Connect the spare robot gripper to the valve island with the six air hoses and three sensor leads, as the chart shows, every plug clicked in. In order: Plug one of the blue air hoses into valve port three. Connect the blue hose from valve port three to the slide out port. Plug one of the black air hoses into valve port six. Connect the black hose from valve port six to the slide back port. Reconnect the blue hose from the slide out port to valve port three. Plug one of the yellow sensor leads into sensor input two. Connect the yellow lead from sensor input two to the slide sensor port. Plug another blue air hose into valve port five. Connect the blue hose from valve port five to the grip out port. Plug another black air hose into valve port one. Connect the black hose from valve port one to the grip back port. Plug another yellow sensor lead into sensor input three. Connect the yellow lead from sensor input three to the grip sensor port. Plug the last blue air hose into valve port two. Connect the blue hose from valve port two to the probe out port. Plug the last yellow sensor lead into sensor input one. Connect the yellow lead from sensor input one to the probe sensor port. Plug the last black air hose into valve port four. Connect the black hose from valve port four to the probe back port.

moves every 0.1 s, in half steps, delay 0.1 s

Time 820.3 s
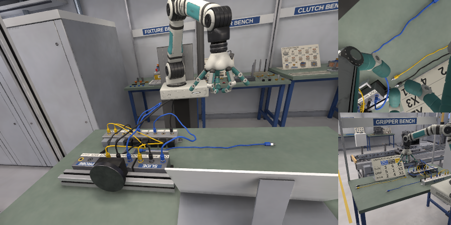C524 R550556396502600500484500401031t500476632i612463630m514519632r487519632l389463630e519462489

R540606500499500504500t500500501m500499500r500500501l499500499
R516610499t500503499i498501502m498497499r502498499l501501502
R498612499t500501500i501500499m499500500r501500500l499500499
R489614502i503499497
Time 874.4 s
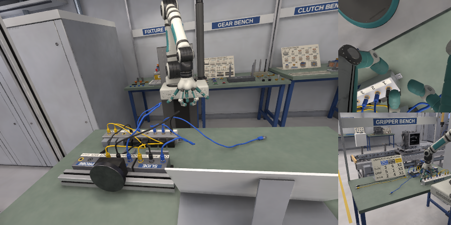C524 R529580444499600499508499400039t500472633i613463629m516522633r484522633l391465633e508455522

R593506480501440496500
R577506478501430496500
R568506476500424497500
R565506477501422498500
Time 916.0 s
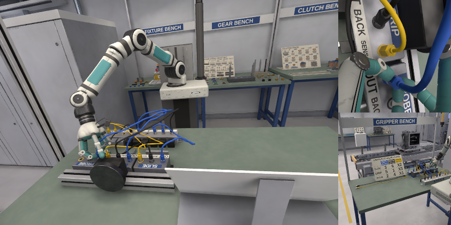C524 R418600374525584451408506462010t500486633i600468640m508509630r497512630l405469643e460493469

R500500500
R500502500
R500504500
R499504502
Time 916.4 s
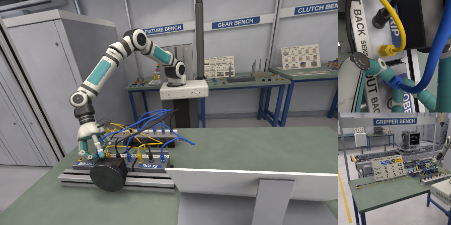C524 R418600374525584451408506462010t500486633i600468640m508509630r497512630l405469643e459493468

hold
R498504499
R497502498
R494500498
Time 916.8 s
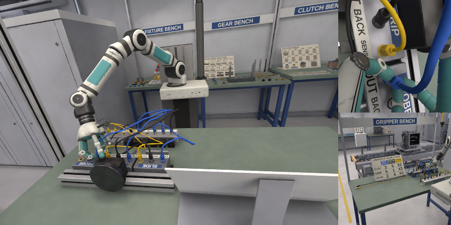C524 R418600374525584451408506462010t500486633i600468640m508509630r497512630l405469643e459493468

R493498500
R497498500
R500500503
R500502503
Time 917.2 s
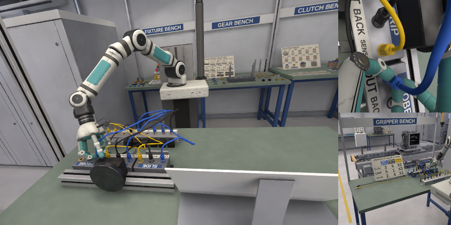C524 R417600374526583451408506462010t500486633i600468640m508509631r497512631l405469643e459493469

R499504502
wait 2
R495502504
hold
R497502500
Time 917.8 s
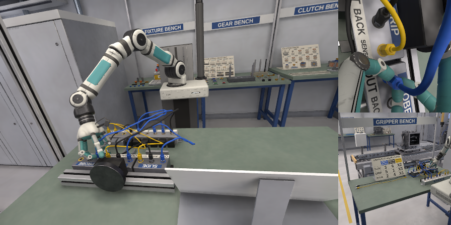C524 R417600374526583451408506462010t500485633i600468640m508509631r497512631l405469643e459493469

R500504500
hold
R502504501
hold
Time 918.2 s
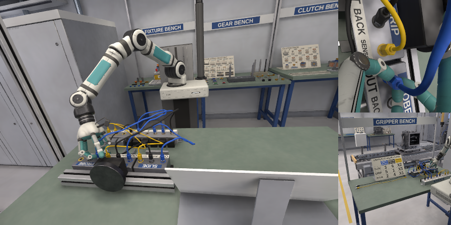C524 R417600374525583451408506462010t500486633i600468640m508509631r497512631l405469643e459493469

R498502503
R495502504
R494500505
R492498507
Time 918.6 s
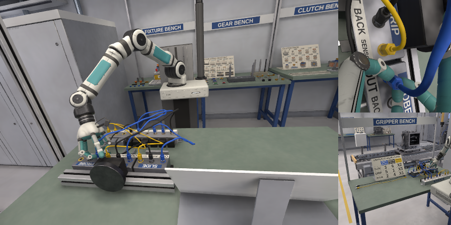C524 R417600374526583451408506462010t500486633i600468640m508509631r497512631l405469643e459493469

R496498505
R500500503
R500502503
hold
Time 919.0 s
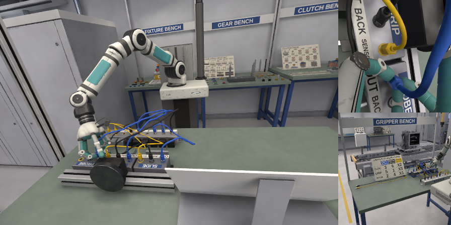C524 R417600374525583451408506462010t500486633i600468640m508509631r497512631l405469643e459493469

R500504503
hold
R498502506
R497500508
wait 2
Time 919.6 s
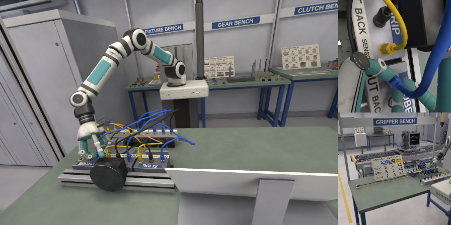C524 R417600375525583451408506462010t500486633i600468640m508509631r497512631l405469643e459493469

hold
hold
R499500504506500502500
R499502502512500504500
R499504502
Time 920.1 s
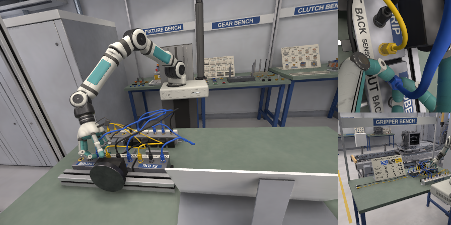C524 R417600375525585453408506462010t500486633i600468640m508509631r497512631l405469643e460493468

R499508502
R498514503
R499518504
hold
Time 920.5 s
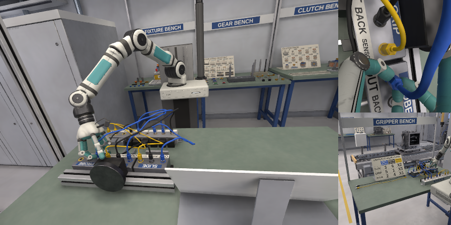C524 R417600374524586455408506462010t500486633i600468640m508509631r497512631l405469643e460494468

R498516503
R498518503
hold
R498518503
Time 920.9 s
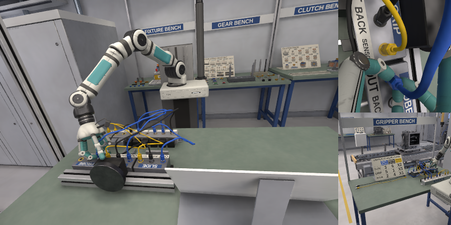C524 R417601374524586455408506462010t500485632i600468640m509509630r498512630l405469643e460494468

hold
hold
hold
hold
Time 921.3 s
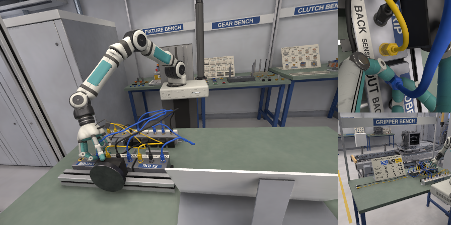C524 R417602374524586455408506462010t500485632i600468640m509509630r498512630l405469643e459494467

R499508504l496499497
R499504504t500516487i503499497m491491491r503488491
R498496506t500504495i504498497m498500498r496497498l490497493
R497486508t500499500i509497493m500504502r494500502l485495489
R492466511499500502500t500495500i509497493m503507502r493505502
R484446518496500502500t500498500m502505502r494502502l490497492
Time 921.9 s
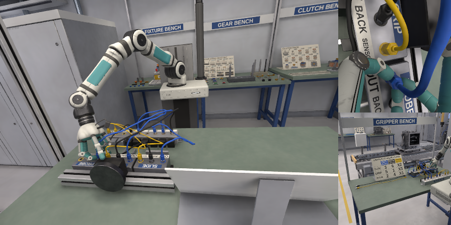C524 R417600375524586456408506462014t500484633i606466635m509512632r493512631l397467638e460492469

R475430526490498503500t500495499i504498496m503505501r495504501l496499496
R472424534489498502500t500498499i504499496m501502500r498501500l496499496
R470414540488492503500t500496500m503503500r497503500
R473408542485486506500t500499500i504499496m501501500r499502500l495498495
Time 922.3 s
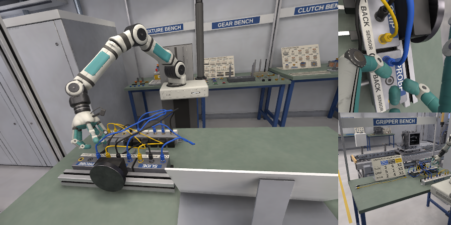C524 R411585381523584450408502461025t500479632i610464632m512517633r488516632l392465634e461484477

R485400544484476511500t500496500m503504500r497504500
R496394545485468514500t500499500m501501500r499502500
R503388542486462515500t500496500m503504500r497504500l498499498
R506390542485460516500t500494500m504505500r496506500l498499498
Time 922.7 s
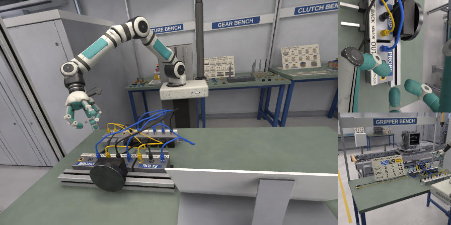C524 R408563390526580445418489444032t500476632i610464632m514519633r486519633l391465633e465475486

R508398539486462515500t500490502m506508502r494508502
R507410533488468513500t500489507m507509507r494509507
R506434522491478508500t500490510m506509510r494508510l496499496
R504460515495486506500t500490511m505507510r495507510
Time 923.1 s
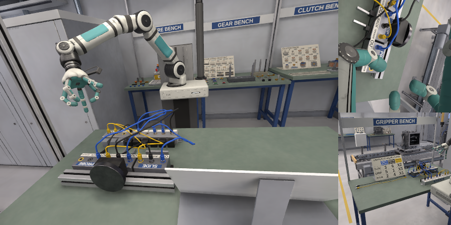C524 R410543397531577445436474427055t500464637i610464632m521528637r479529637l392465634e469470492

R501480508498492503500t500493507m504506507r495506507l497499498
R502492504m503504504r497504504
Rl496499496
hold
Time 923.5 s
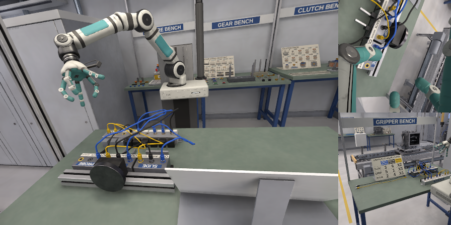C524 R410539398533577445440472425073t500456646i610464632m526536646r474536646l390464631e469470493

hold
R519498502503496502500t500501499i502499498m499499499r501499500
R540498500508492509500t500505495m497496495r503496496
R574498498516484515500t500505494m496495494r505493492
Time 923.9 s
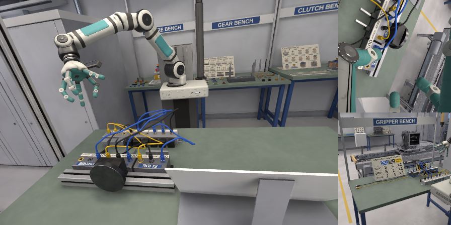C524 R412540398533579447442473423072t500457646i610464632m526536646r474536646l388464629e471469493

R604500496523476520500t500506493m496495493r504495493
R626502493527470521500t500505494i502499498m497496494r502497494
R637504491527470521500t500504495m498496494r502497494
R640504488526474519500t500503496m498496494r503497494
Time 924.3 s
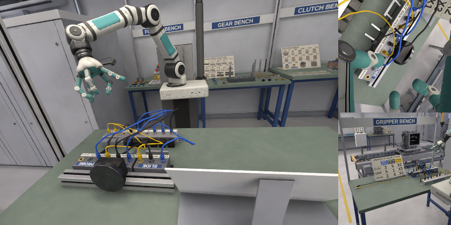C524 R435541397528590467461480410055t500465637i611464631m521529637r479529637l388464629e484463493

R638504484522480517500m497496496r503496496
R638506479518486513500t500502498m497497498r503496498
R638508477516490512500t500502499m497497500r502496500
R637508475513490512500t500503499
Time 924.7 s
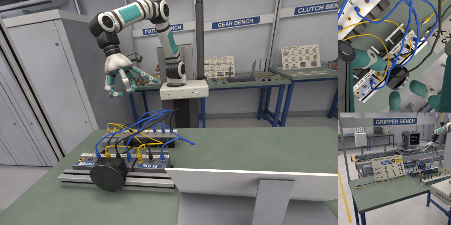C524 R465543393520597485475490404046t500467633i612464630m518524633r483524632l388464629e496461493

R637510475513490512500t500503499m499498500r502498500
R633514473512492511500t500503500i501500499m499498500
R631520469510494510500t500503500m499498500r501498500
R627530465507496508500
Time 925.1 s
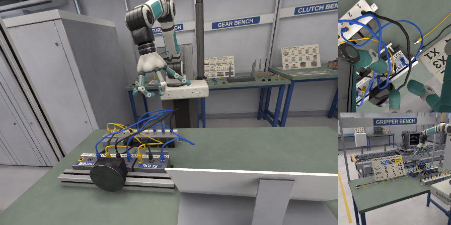C524 R494546387511599496482498402039t500471633i612464630m516522633r484522633l388464629e504462487

R625538461504498508500t500502499m499499499r501499499
R621542459502498507500t500505497i499500500m497496497r503496497l503501503
R620546458501500506500t500503500i502499498m499498500r501499500l499500500
R614550456501500506500t500501500i502499498m499499500r501499500l500500501
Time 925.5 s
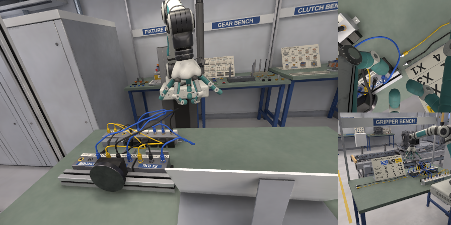C524 R524556377503600500483500401031t500476631i609464633m514519631r486519631l388464630e513469476

R608554454499500504500t500503499i501500499m498497499r502497499l503501503
R589564452499500504500t500501501i503499497m500500501r500500501l500500499
R567576451t500501500i502500498m499499500r501499500l500500499
R546588449t500499501i504499496m501501501r499501501l498499498
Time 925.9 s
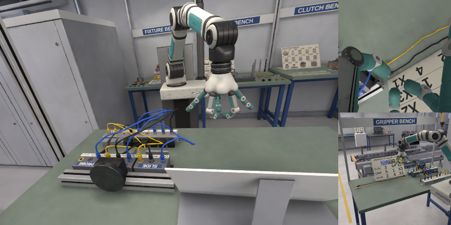C524 R543568367499600501483500401029t500477632i609464632m513518632r487518632l390464631e522481462

R529596449t500501500i503499497m499499500r500499500l497499497
R519600454t500504498i501499499m498497498r502497498l499499499
R515600461t500500501i503499497m500500501r500501500l498499498
R508590473t500502499i502499498m498498499r502498499l499500499
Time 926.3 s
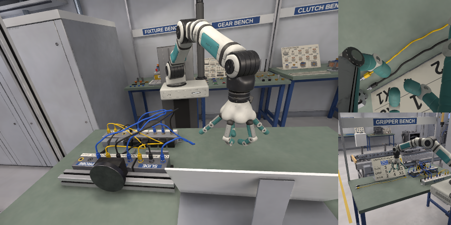C524 R550589357500600501483501401026t500479631i610464632m512517631r488517631l390464632e527497449

R502576484t500499501i503499497m501501501r500501501l497499497
R498552493t500501499i502499498m499499499r500499500l499500499
R496532499t500499501i504499497m501501501r499501501l497499497
R496514502
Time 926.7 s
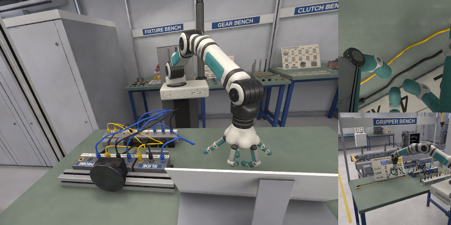C524 R551604353500600500483500401025t500479631i610464632m512517632r488517631l390464632e528504445

Ri502500498
Rt500500501i501500499r500500501
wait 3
R498498503
R496498502
hold
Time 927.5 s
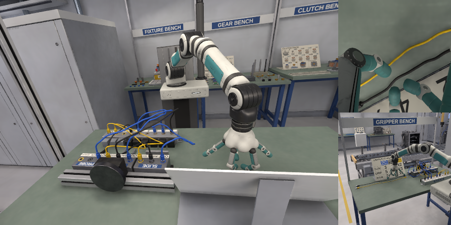C524 R551605353500600500483500401027t500479633i613464629m513517632r487517633l389464631e527504445

hold
hold
R499532502500494500500t500501500
R500564500500488500500t500503499i499500501m499498499r502498499l499500499
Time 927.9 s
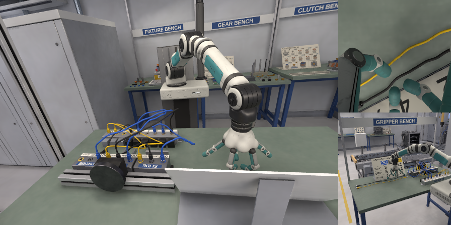C524 R550607353500600500485500401027t500479633i613464629m513517632r487517633l389464631e527506445

R501570498500490500500t500501500i500499500m499499500r501499500l498499498
R501552498497494500500t500501499i500500501m499499499r501499499
R499532502t500504498i497501503m498497498r502497498l500500499
R499516504t500500501i500501500m500500501r500499500l499500499
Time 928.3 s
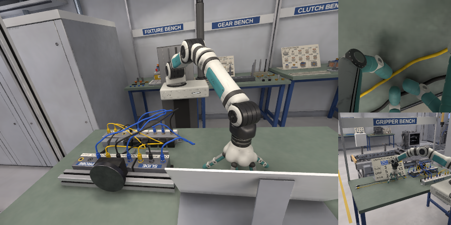C524 R551620352500600500490500400022t500481631i612463630m511516631r489516632l389464631e528513442

R498504503500500500500t500502499i499501501m499498499r501498499l500500499
Rt500504498i496501503m497496498r503496498l501501501
Rt500499501i502499498m500500501r500500501l497499497
Rt500499502l496499496
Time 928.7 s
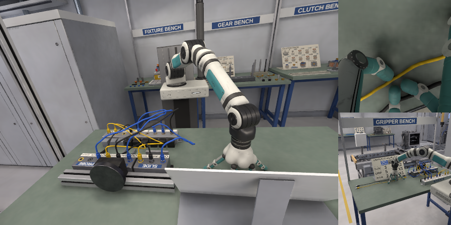C524 R551620352500600500490500400016t500484630i609465632m510513631r491513631l391465633e528513442

Rt500502502m499499502r501499502
Rm498497501r502497501
Rt500504501
Rt500504500m497497500r503496500
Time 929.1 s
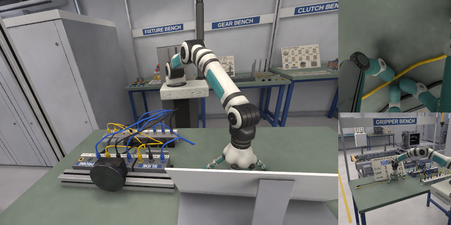C524 R551620352500600500490500400012t500487632i611464631m508511632r492511632l391465632e528513442

Rt500504501m497497501
Rt500504501m497497501r503496501
Rt500504501m497496501
Rt500505500m497496500r504496500
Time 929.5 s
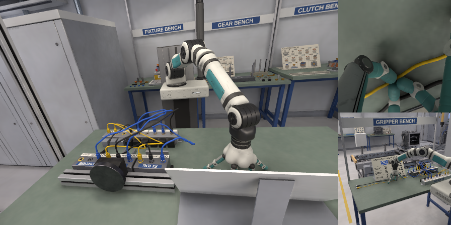C524 R551620352500600499490499400003t500492633i611464631m506508633r493508633l391465633e528513442

Rt500506499m496495501r505495501
Rt500501499m497497500r502499499
Rt500506496i501500499m496496496r504496496l497499497
Rt500510492i498500502m494493492r506494492l501500500
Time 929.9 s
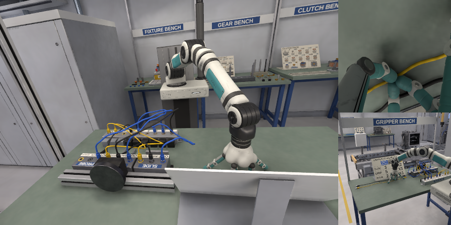C524 R551620352500600499490499400002t500492635i611464631m506507635r494507635l391465633e528513442

Rt500512491i495502504m493492492r508492492l504501503
R499506504i493502506l505501504
R504506505i494502505l504501503
R510506510500498500500i494502505l504501503
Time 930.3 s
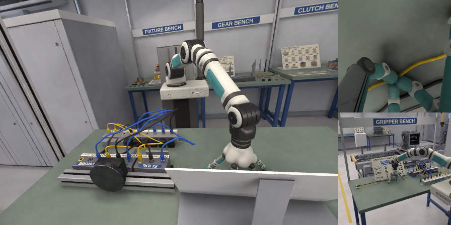C524 R551620352499600500490500400001t500493634i606466635m506507634r494506634l395466636e529513442

R525506517500496500500i494502505l504501503
R539506525500494500500l504501503
R553506533500492500500
R561506536500492500500
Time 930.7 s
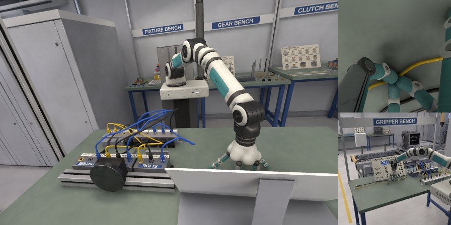C524 R558620356500600500495500400001t500493634i604467637m506507635r494506634l396467637e532511444

R562506537499490502500i496500503l504500503
R562506537499490502500
R559506535500492500500
R550506530500492500500
